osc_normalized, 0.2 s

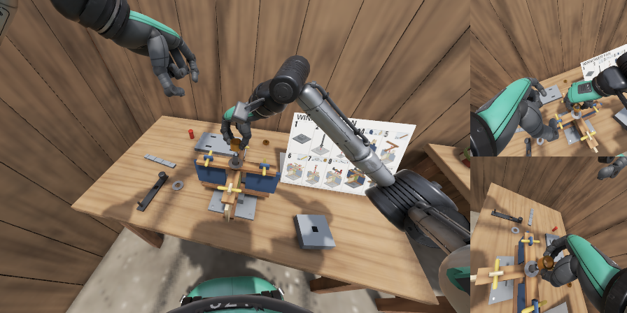R 454 -30 294, 0 0 -100, 73 69 0, 24, tips 14 28 124, 24 67 125, 6 67 125, -10 43 56, -22 41 51. L 455 68 450, -10 -37 -92, -96 27 -1, 35, tips 15 -13 111, 15 -81 112, 6 -44 74, -10 -40 66, -21 -39 59. Base. Head -3 41. Camera 123 -5 590, 68 -4 -73, -6 -100 1

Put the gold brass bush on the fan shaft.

[-0.003, -0.004, -0.054, 0.026, -0.029, 0.014, 0.82, 0.000, 0.000, 0.000, 0.000, 0.000, 0.000, 0.000, 0.000, 0.000, 0.000, 0.000, 0.000, 0.000, 0.000, 0.000, 0.000, 0.000, 0.000, 0.000, 0.000, 0.000, 0.27, 0.000, 0.000, 0.000, 0.000, 0.000, 0.000, 0.000, 0.000, 0.000, 0.000, 0.000, 0.000, 0.000, 0.000, 0.000, 0.000, 0.000, 0.000, 0.000, 0.000]
